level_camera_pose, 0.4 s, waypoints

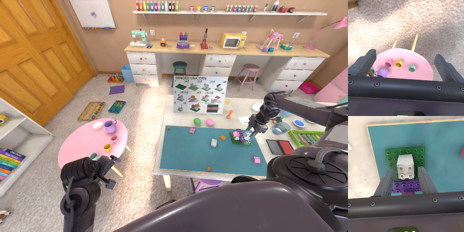R 500 642 429, 0 100 0, -4 0 -100, 44. L -304 574 166, -7 96 26, -54 18 -82, 110. Base. Head -22 48. Camera 731, 0 75 67, 100 0 0
R625661357500600500496500400044 L424643292493596526446518418110 B500500500 E500500

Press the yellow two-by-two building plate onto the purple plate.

R611653358500600500525500403034 L424643292493596526445518418110
